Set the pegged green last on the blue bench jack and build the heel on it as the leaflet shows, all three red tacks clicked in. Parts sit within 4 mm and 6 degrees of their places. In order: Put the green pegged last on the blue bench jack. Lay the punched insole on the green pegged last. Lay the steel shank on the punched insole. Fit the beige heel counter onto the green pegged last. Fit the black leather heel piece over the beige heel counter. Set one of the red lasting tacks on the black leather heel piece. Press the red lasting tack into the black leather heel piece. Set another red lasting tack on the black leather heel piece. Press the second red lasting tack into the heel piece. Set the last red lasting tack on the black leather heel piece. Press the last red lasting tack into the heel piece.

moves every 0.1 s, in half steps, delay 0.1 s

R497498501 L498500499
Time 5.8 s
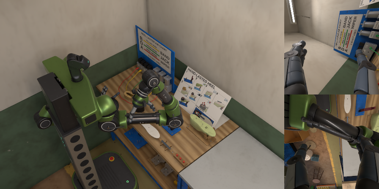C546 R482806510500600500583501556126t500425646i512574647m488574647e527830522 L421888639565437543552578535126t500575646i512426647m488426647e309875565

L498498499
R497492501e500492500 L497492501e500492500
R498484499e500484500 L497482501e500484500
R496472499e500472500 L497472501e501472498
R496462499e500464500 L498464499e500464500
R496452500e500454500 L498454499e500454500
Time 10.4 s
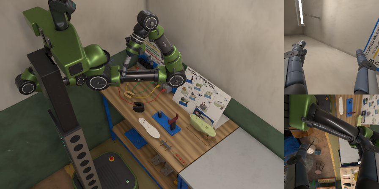C546 R482722510499600500583501556126t500425646i512574647m488574647e527746523 L421804639565438543552578535126t500575646i512426647m488426647e309791565

hold
B500499500
B499492498
R496498499 B497479496
B496465493
B494455491
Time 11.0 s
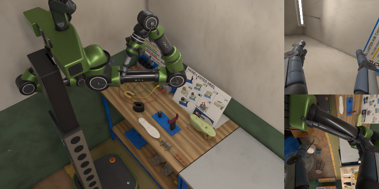C546 R483721507500600499583501555126t500425646i512574647m488574647e528746519 L423804636565438543552578534126t500575646i512426647m488426647e311791562

B493449490
B493446490
B494449490
B495456491
B496468493
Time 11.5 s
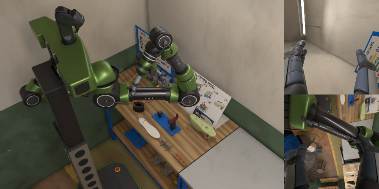C546 R495722476499600500585501552126t500425646i512574647m488574647e539746491 L439803608567437540553578533126t500575646i512426647m488426647e323791542

R488494519 B498481496
hold
hold
hold
hold
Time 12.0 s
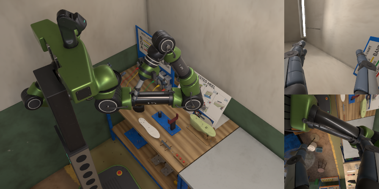C546 R496721472500600500586500551126t500425646i512574647m488574647e542745482 L442804603567438540554578532126t500575646i512426647m488426647e327791534

hold
hold
hold
hold
hold
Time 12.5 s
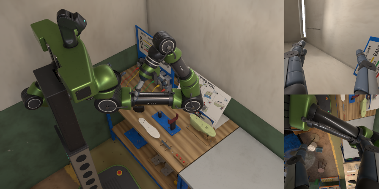C546 R497722470499600500586501551126t500425646i512574647m488574647e542746481 L442804602567437540554578532126t500575646i512426647m488426647e327791534

hold
hold
R497500503501500503500
R498500506503500508500
R497502512507500516500
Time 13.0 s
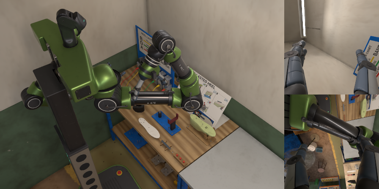C546 R496721471499600500586501551126t500425646i512574647m488574647e542746481 L442804603567438540554578532126t500575646i512426647m488426647e327791534

R496500520510500523500
R496500531514500529500
R497500540520500538500
R500498549523502546500
R504496555528504554500
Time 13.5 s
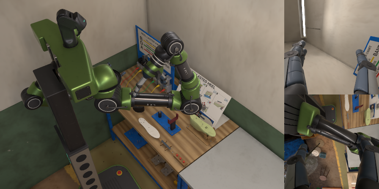C546 R496722476481598508585512552126t500425646i512574647m488574647e541751481 L442804603567438540554578532126t500575646i512426647m488426647e327791534

R511494565532506560500
R521492573536510566500
R532492583539514569500
R548492592542520574500
R564496600545526578500
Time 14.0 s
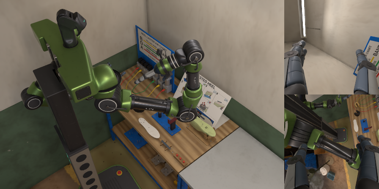C546 R499720490444578530577535553126t500425646i512574647m488574647e537767482 L442804603567438540554578532126t500575646i512426647m488426647e327791534

R584504608546532580500
R605518615545540582500
R627540621541550581500
R645568624537558581500
R663606627531566579500
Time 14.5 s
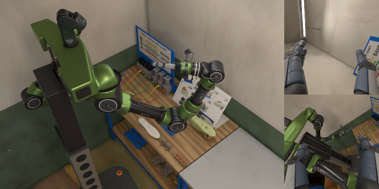C546 R517722512426527562563559550126t500425646i512574647m488574647e526788484 L442804603567438540554578532126t500575646i512426647m488426647e327791534

R686658638516576584500
R702726657492582591500
R698800675460578602500
R669860687433568609500
R630892699414558614500
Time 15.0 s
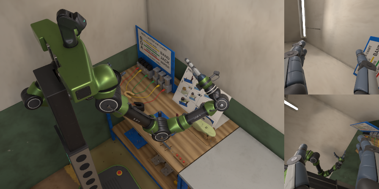C546 R555758542460492591535591523126t500425646i512574647m488574647e506809485 L442804603567438540554578532126t500575646i512426647m488426647e327791534

R584916703402554612500
R544896687405556594500
R536804654427564555500
R544692618449572514500
R558606587462576487500
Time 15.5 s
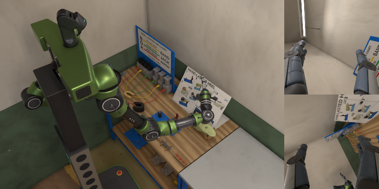C546 R571830579491529595473591469126t500425646i512574647m488574647e491817492 L442804603567438540554578532126t500575646i512426647m488426647e327791534

R561566563465576475500
R554554543463574473500
R544552526459570473500
R529554507456566476500
R517554494452562479500
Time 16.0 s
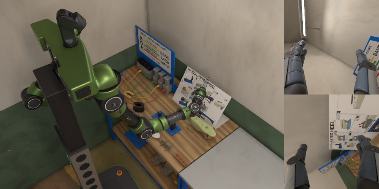C546 R583845589539549578469587461126t500425646i512574647m488574647e482820497 L442804603567438540554578532126t500575646i512426647m488426647e327791534

R504554480451558483500
R491550468448552486500
R479550460446546490500
R483548450449544497500
R499550442457542511500
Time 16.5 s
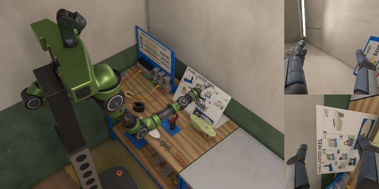C546 R584857584567563539462574445126t500425646i512574647m488574647e474823499 L442804603567437540554578532126t500575646i512426647m488426647e327791534

R512556436463542522500
R514562437466536532500
R505564444469530535500
R494558450470524538500
R484552459473518537500
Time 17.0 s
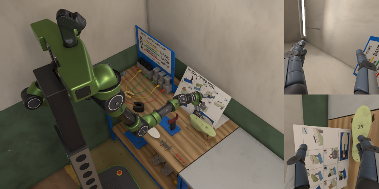C546 R585868571561579505438552442126t500425646i512574647m488574647e475822502 L442804603567438540554578532126t500575646i512426647m488426647e327791534

R479544466476512534500
R476536473480508529500
R478528480483504526500
R482520486487502521500
R485514490492502516500
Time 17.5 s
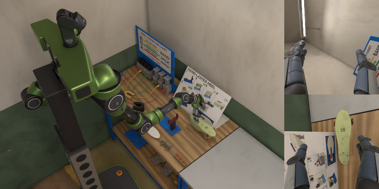C546 R581877565544589489425529441126t500425646i512574647m488574647e479819505 L442804603567438540554578532126t500575646i512426647m488426647e327791534

R490510492
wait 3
R498498499
hold
R498496499
R496496499
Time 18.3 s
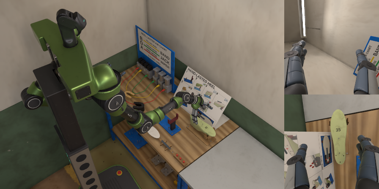C546 R580879564539591486423523441126t500425646i512574647m488574647e480819506 L442804603567438540554578532126t500575646i512426647m488426647e327791534

hold
hold
hold
R499498497
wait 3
R494518498498500506500t500504500i500496500m500496500
R493542497497500512500t500512500i500488500m500488500
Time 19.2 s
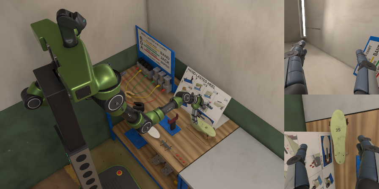C546 R580878564539591486423523441126t500425646i512574647m488574647e480819506 L442804603567438540554578532126t500575646i512426647m488426647e327791534

R491570496495500519500t500512500
R491588496495500524500t500511500i500489500m500489500
R493584495497500525500t500511499i500489499m500489499
R495572496501500520500t500511500i500489500m500489500
R497554497503500514500t500511500i500489500m500489500
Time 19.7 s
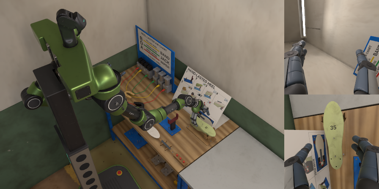C546 R578891564528594483421512440101t500440646i512559647m488559647e485815509 L442804603567438540554578532126t500575646i512426647m488426647e327791534

R497546497t500512500i500488500m500488500
R499538497t500502500i500498500m500498500
R499534497t500511500i500492500m500492500
R498524499t500504500i500496500m500496500
R498514499t500510500i500492500m500492500
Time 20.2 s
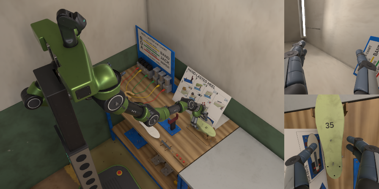C546 R578900563522596484420508440077t500453646i512547647m488547647e491811513 L442804603567438540554578532126t500575646i512426647m488426647e327790534

Rt500500499i500498500m500498500
Rt500499500
hold
hold
Rt500505500i500496500m500496500
Rt500512500i500488500m500488500
